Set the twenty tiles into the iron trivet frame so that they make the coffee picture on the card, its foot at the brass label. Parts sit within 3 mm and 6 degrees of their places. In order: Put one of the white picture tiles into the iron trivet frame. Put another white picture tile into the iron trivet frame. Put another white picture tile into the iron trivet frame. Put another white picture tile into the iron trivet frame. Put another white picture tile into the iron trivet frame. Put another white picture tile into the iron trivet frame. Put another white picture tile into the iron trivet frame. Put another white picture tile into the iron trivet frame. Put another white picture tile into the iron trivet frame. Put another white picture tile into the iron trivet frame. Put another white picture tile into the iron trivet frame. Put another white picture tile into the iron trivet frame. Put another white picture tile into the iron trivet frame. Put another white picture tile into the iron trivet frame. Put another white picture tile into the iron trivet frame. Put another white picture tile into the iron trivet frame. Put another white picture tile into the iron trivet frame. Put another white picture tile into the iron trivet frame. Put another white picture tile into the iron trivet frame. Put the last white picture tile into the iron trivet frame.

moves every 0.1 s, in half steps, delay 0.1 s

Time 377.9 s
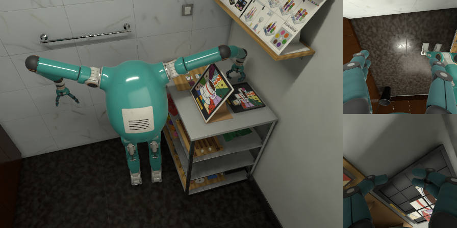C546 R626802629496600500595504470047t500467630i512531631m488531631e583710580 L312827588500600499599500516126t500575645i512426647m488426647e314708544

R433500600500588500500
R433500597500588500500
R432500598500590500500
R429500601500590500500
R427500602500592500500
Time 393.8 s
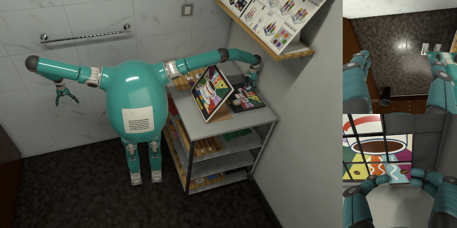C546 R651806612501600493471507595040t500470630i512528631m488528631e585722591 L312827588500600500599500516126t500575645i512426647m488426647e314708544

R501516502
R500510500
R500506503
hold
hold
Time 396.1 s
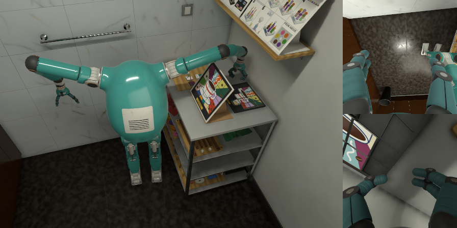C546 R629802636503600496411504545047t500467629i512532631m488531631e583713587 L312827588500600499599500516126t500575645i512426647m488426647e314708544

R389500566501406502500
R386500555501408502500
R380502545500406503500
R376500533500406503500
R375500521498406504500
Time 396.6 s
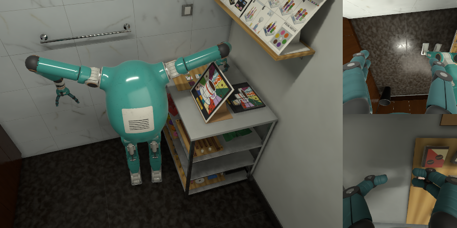C546 R597802651503600499409502458047t500467629i512532631m488531631e582710586 L312827588500600499599500516126t500575645i512426647m488426647e314708544

R372500508498406504500
R372500498498408501500
R372500488498406501500
R374502481497406502500
R385506475497414502500
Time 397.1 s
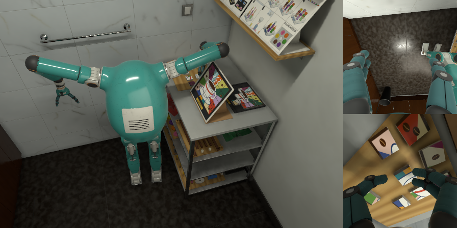C546 R563802651501600499476500403047t500467629i512532631m488531631e582710587 L312827588500600499599500516126t500575645i512426647m488426647e314708544

R400514472498428501500
R423518476498446501500
R449520484498466501500
R473516491498482501500
R489508496
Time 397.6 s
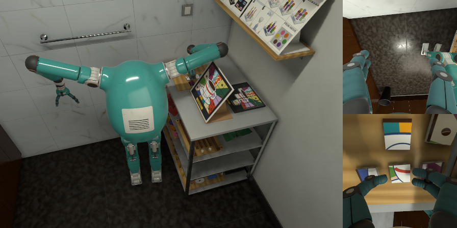C546 R542806644501600498528498404047t500467629i512532631m488531631e582713592 L312827588500600499599500516126t500575645i512426647m488426647e314708544

hold
hold
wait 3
R499510498501500502500
R499518498
R499518498
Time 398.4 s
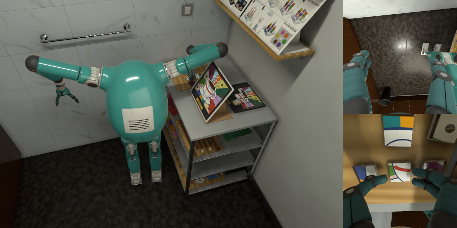C546 R541807644500600499529499404047t500467629i512532631m488531631e582714593 L312827588500600500599500516126t500575645i512426647m488426647e314708544

R500514500
R501508502
hold
R500500500
hold
Rt500504500i500497499m500497499
Rt500511500i500489499m500489499
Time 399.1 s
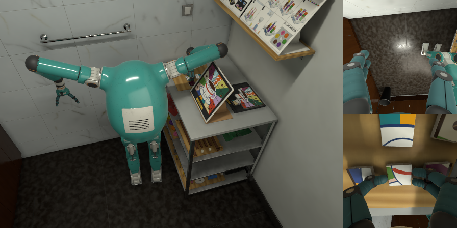C546 R541811644500600499529499404047t500467629i512532631m488531631e582715594 L312827588500600500599500516126t500575645i512426647m488426647e314708544

Rt500502499i500498499m500499499
Rt500503499i500498499m500498499
hold
R500500500t500505499i500497500m500497500
R500496500
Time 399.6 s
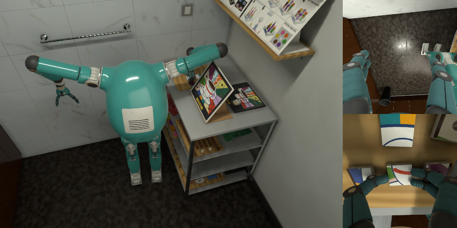C546 R541810644500600499529499404041t500470630i512528630m488528630e582715594 L312827588500600499599500516126t500575645i512426647m488426647e314708544

R500486500t500505498
R503474500t500505498i500496499m500496499
R515466503
R530466510t500506498i500494498m500494498
R556474517
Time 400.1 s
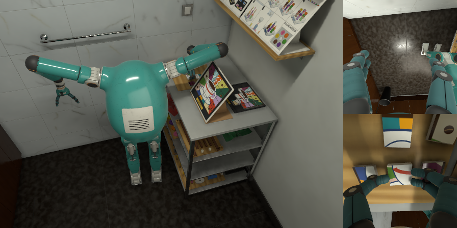C546 R542806644500600499529499404041t500471630i512529631m488529631e582713592 L312827588500600500599500516126t500575645i512426647m488426647e314708544

R580484519499500498500t500507497i500493498
R603492516
R615498512t500508496i500493497m500493497
R621500503497500500500
R622500491t500509496i500492497m500492497
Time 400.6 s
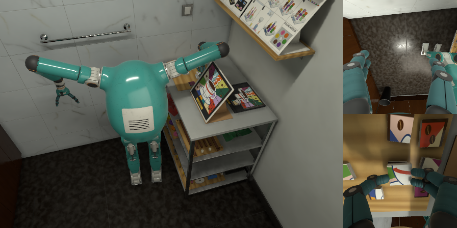C546 R565802649500600498529498404041t500471630i512528631m488528631e582709586 L312827588500600500599500516126t500575645i512426647m488426647e314708544

R621500477499500498500
R616500463t500511496i500491497m500491497
R611498447499500498500
R602498436e500490470
R594500422499500498500
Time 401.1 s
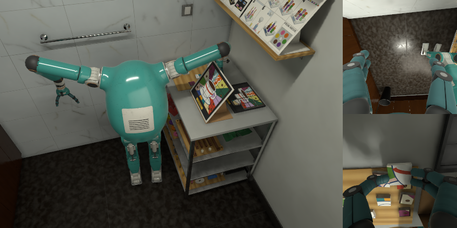C546 R594802643499600497529497404040t500471630i512528631m488528631e581706581 L312827588500600500599500516126t500575645i512426647m488426647e314708544

R584500412499498498500
R574500402
R564500400498500497500
R551506405
R539514419497500500500
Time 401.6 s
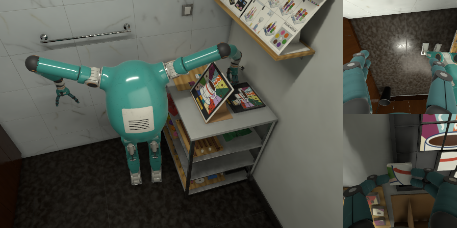C546 R619802618500600495529496404040t500471630i512528631m488528631e580702572 L312827588500600500599500516126t500575645i512426647m488426647e314708544

R526516442e501504484
R515514463
R507506482
hold
R500500500
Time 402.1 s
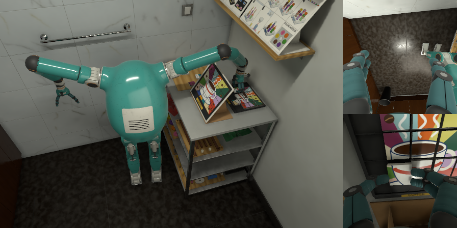C546 R625805604500600495529495404040t500471630i512528631m488528631e580702568 L312827588500600500599500516126t500575645i512426647m488426647e314708544

hold
hold
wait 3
R498510501
R500520503497500500500
R500520503
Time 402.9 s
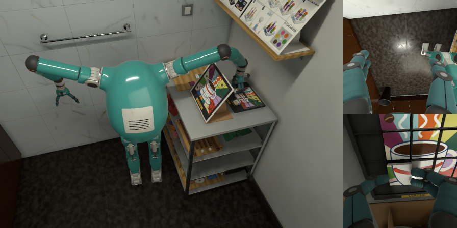C546 R625806604500600494529495404040t500471630i512528631m488528631e580702569 L312827588500600500599500516126t500575645i512426647m488426647e314708544

R500514503
R498508501
R498506501
hold
hold
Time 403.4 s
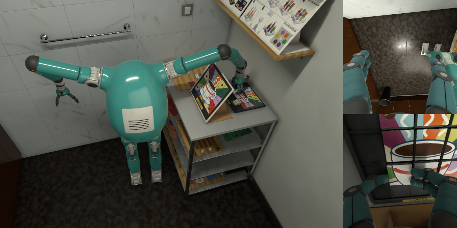C546 R625810604500600493529493405040t500471630i512528631m488528631e581703571 L312827588500600500599500516126t500575645i512426647m488426647e314708544

hold
Rt500506498i500495499m500496499
Rt500500499i500499500m500499500
R500498500t500498500i500502500m500502500
Rt500497500i500503500m500503500
Rt500496500
Rt500498500
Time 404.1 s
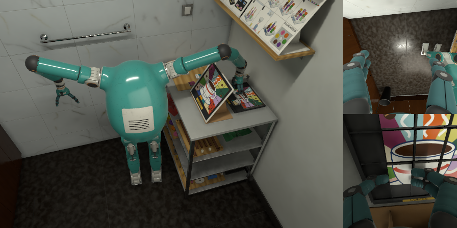C546 R625810604500600493529493405043t500469630i512530631m488530631e581703571 L312827588500600500599500516126t500575645i512426647m488426647e314708544

hold
hold
R500494500
R500484500
R499476508500496500500
R493472523500490500500
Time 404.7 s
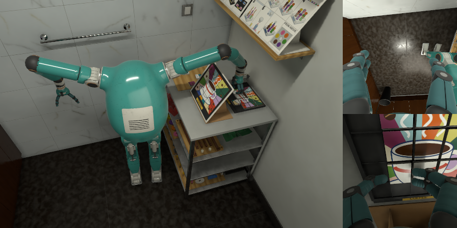C546 R625808604500600493529493405047t500467630i512531631m488531631e581703570 L312827588500600499599500516126t500575645i512426647m488426647e314708544

R483474543500478500500
R475482565501462502500
R465490585501446502500
R453498602501436502500
R440500605503430500500
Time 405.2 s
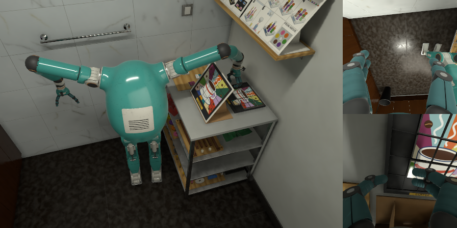C546 R620802618501600494555494416047t500467630i512531631m488531631e581703572 L312827588500600499599500516126t500575645i512426647m488426647e314708544

R427500599503428500500
R415498589501428502500
R402500573500428503500
R392500550501428502500
R383500525502428503500
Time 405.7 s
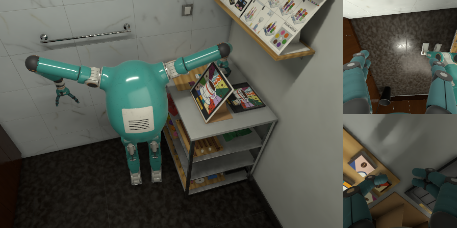C546 R599802643503600497595496469047t500467630i512531631m488531631e582707581 L312827588500600499599500516126t500575645i512426647m488426647e314708544

R379500497501434504500e501500489
R380500476500444503500
R385500460500460503500
R390502443500476503500
R399506442500486503500
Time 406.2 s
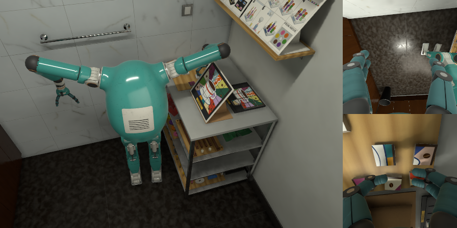C546 R570802642502600499598498522047t500467630i512531631m488531631e582706579 L312827588500600500599500516126t500575645i512426647m488426647e314708544

R416512444498494504500
R437518455
R460518468
R478514482
R491506492
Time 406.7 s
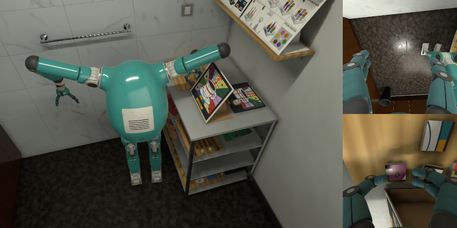C546 R548805628500600499595500531047t500467630i512531631m488531631e581705577 L312827588500600499599500516126t500575645i512426647m488426647e314708544

hold
hold
hold
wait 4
R502512499501502502500
R500522497
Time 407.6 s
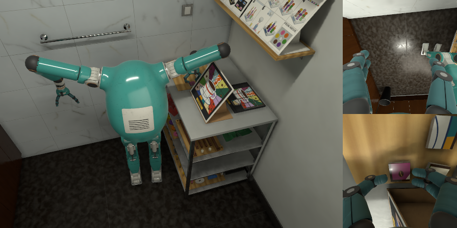C546 R546806627500600498595501530047t500467630i512531631m488531631e581705577 L312827588500600499599500516126t500575645i512426647m488426647e314708544

R500522497
R500516500
hold
R500502500
hold
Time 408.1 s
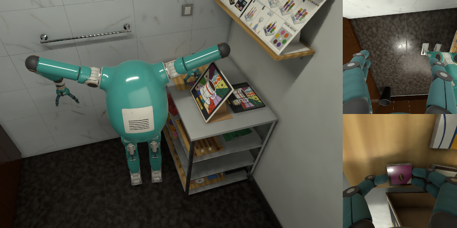C546 R546811626499600499595501530047t500467630i512531631m488531631e582706580 L312827588500600499599500516126t500575645i512426647m488426647e314708544

hold
Rt500508500i500491500m500491500
Rt500501500i500499499m500499499
Rt500502499i500498499m500498499
hold
Rt500504498i500496499m500496499
R500500500
R500492500
